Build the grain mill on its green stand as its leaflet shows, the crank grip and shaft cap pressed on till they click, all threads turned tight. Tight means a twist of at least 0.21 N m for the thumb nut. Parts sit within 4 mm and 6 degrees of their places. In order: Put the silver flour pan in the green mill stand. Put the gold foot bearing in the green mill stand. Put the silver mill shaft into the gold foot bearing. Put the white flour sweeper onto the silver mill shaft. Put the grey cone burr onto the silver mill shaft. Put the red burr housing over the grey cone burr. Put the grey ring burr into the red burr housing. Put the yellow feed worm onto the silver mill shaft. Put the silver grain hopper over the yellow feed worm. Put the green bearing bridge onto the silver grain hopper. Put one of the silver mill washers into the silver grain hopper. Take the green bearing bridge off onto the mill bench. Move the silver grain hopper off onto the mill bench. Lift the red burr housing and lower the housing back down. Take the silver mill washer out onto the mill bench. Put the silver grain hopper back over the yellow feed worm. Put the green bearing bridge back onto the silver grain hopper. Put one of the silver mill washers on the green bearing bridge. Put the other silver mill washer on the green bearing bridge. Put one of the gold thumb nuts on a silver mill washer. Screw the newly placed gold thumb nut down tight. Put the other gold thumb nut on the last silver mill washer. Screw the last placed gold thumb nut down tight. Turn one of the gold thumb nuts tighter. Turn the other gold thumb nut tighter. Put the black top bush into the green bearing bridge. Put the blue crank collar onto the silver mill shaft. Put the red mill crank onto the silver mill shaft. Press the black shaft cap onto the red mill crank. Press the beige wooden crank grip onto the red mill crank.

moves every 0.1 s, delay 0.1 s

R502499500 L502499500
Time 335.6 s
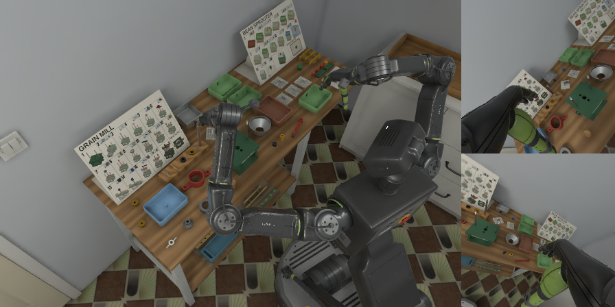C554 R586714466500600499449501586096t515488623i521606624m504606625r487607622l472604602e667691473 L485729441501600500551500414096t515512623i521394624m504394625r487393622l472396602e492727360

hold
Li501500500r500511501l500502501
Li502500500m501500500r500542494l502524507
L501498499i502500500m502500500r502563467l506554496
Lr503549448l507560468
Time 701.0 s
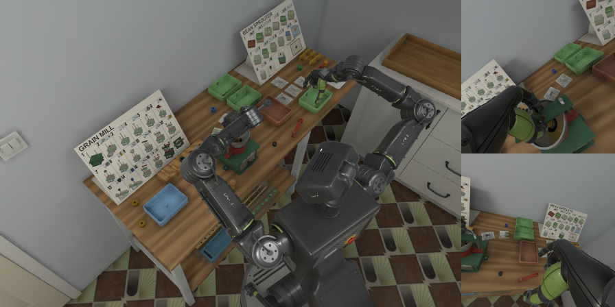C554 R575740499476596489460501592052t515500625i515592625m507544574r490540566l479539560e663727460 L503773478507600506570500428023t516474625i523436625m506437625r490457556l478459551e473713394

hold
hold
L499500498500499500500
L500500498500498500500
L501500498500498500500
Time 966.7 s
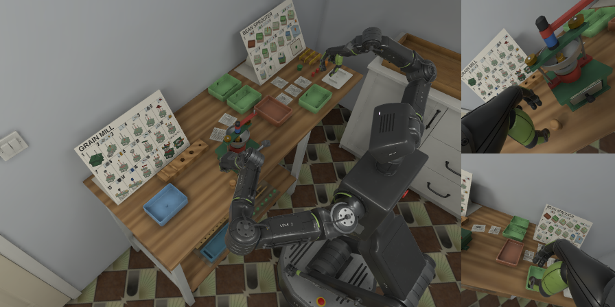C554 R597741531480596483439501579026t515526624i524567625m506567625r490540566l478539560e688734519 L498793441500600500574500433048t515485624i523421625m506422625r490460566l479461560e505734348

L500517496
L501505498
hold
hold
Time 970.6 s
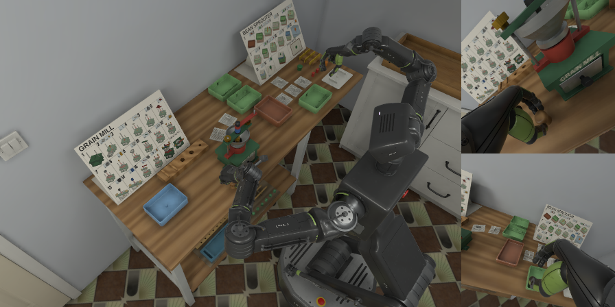C554 R597741531480596483439501579026t515526624i524567625m506567625r490540566l478539560e688734519 L498812440500600500574500433023t515474624i524436625m506436625r490460564l479461558e504743349

Lt501486497r500500497l501499498
Lt501485496r500500497l500500498
L500495499m500507497r500500497l500500498e500495499
L500490499t502484496i499509497l500500498e501491500
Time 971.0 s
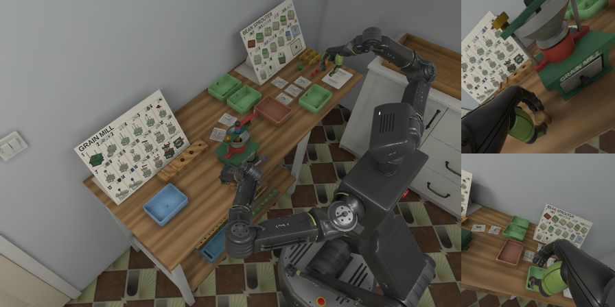C554 R597741531480596483439501579026t515526624i524567625m506567625r490540566l478539560e688734519 L498812440500600500574500433023t515474624i524436626m506436625r490460561l479460555e504743349

L501479499r500499497l500499498e502490497
L502469499l500499498
L501458499t502482495m499508497
L500452499i498509497r500499499l500499499
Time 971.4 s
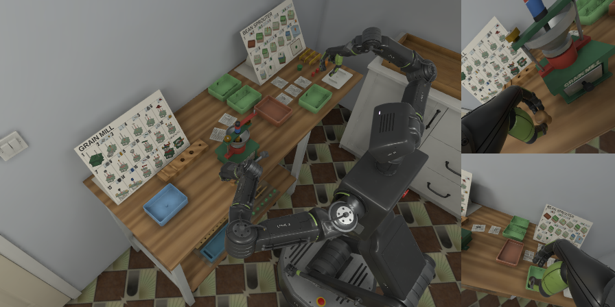C554 R597741532480596483439501579026t515526624i524567625m506567625r490540566l478539560e688734519 L498806440500600500574500433022t515474624i524436625m507437625r490459558l479460553e504739348

L500448499l500499499
L501447498t502481494i498510497r500499499e506478497
L501448498t502480494m500508497r499499499
L501448499r499498499
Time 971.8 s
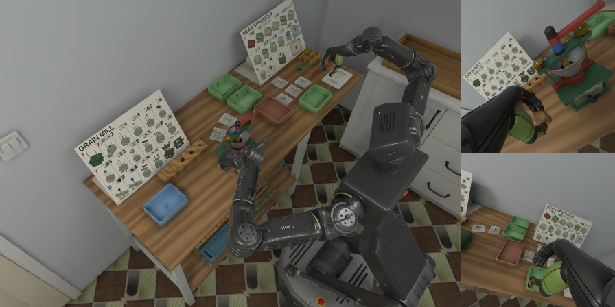C554 R597741531480596483439501579026t515526624i524567625m506567625r490540566l478539560e688734519 L498782440500600500574500433022t515473624i524436625m506437625r490458556l478458551e507731346

L501447499i498511497
L501448499
L501449500e506479506
L501450501e507477509
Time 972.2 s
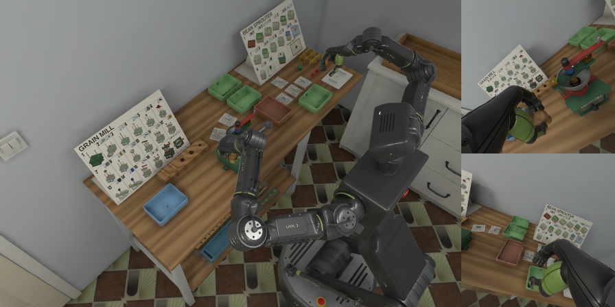C554 R597741531480596483439501579026t515526624i524567625m506567625r490540566l478539560e688734519 L498760440500600500574500433022t515473624i524436625m506437625r490457556l478458551e509724347

L504459507
L508470517
L513484529499500500500
L516496539499500501500
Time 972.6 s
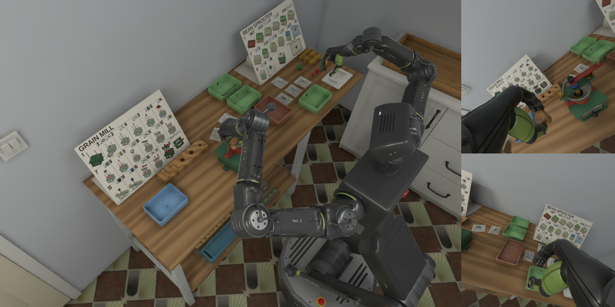C554 R597741531480596483439501579026t515526624i524567625m506567625r490540566l478539560e688734519 L499742443500600500574500433022t515473624i524436625m506437625r490457556l478458551e511715353

L518503545e505485544
L519505547499500501500e507487545
L520506546499500501500e509490547
L520506546500500502500e511493548
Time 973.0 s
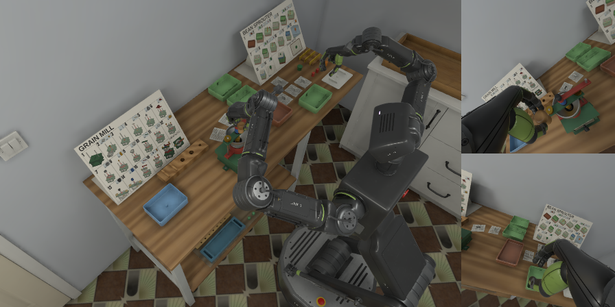C554 R597741532480596483439501579026t515526624i524567625m506567625r490540566l478539560e688734519 L506742460499600498574500433022t515473624i524436625m506437625r490457556l478458551e513709372

L519505545e514496547
L519505546500500501500e517498548
L518506542500500501500e518500544
L516507537500500501500
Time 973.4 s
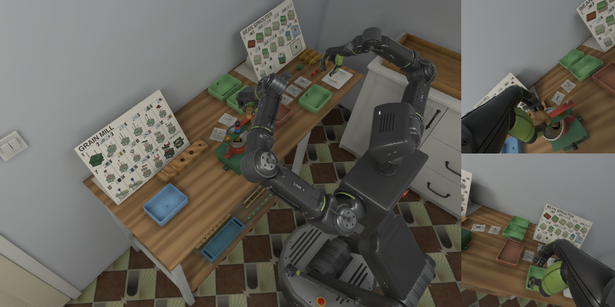C554 R597741532480596483439501579026t515526624i524567625m506567625r490540566l478539560e688734519 L515745484497600497574500433022t515473624i524436625m506437625r490457556l478458551e519706393

L511507527
L507507515
L503504506
hold
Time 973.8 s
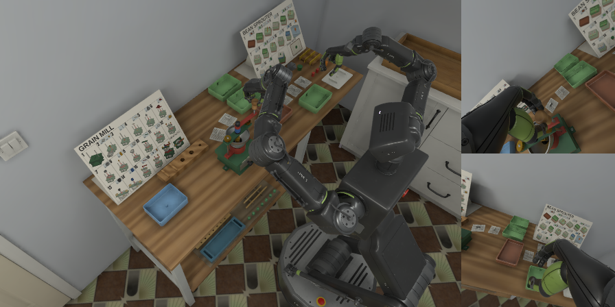C554 R597741532480596483439501579026t515526624i524567625m506567625r490540566l478539560e688734519 L521749497496600496574500433022t515473624i524436625m506437625r490457556l478458551e525708406

hold
hold
hold
hold
hold
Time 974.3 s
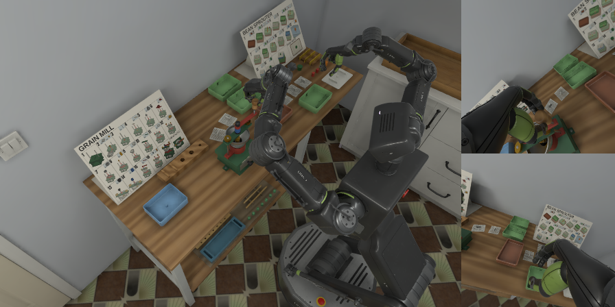C554 R597741532480596483439501579026t515526624i524567625m506567625r490540566l478539560e688734519 L521749497496600497574500433022t515473624i524436625m506437625r490457556l478458551e525708406

L500500497
hold
L500499498
hold
hold
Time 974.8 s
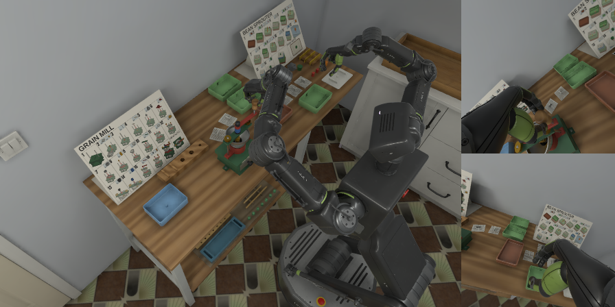C554 R597741532480596483439501579026t515526624i524567625m506567625r490540566l478539560e688734519 L521750497496600497574500433022t515473624i524436625m506437625r490457556l478458551e524708406

L500501498
L500502497501500500500
L500503497
L500503497502500500500
hold
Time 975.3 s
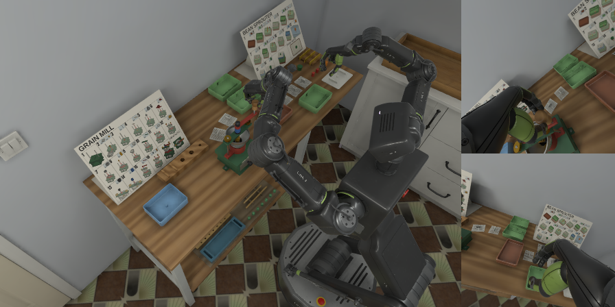C554 R597741532480596483439501579026t515526624i524567625m506567625r490540566l478539560e688734519 L521751497496600497574501433022t515473624i524436625m506437625r490457556l478458551e524709405

hold
L500499498
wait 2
L500500498
L500501498
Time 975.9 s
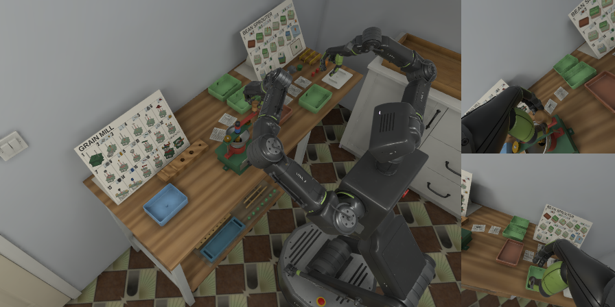C554 R597741532480596483439501579026t515526624i524567625m506567625r490540566l478539560e688734519 L521751496496600499574502433022t515473624i524436625m506437625r490457556l478458551e523709405

L500502498t503481495
L500503498
L500503499
L500503499
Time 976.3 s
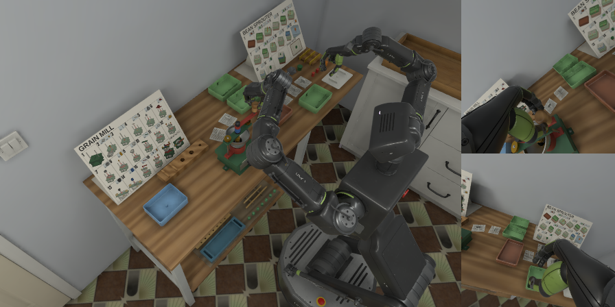C554 R597741532480596483439501579026t515526624i524567625m506567625r490540566l478539560e688734519 L521753496496600499574502433022t516473624i524436626m506437625r490457556l478458551e523709404

hold
hold
hold
L500501498t503472490i498516495m499512495
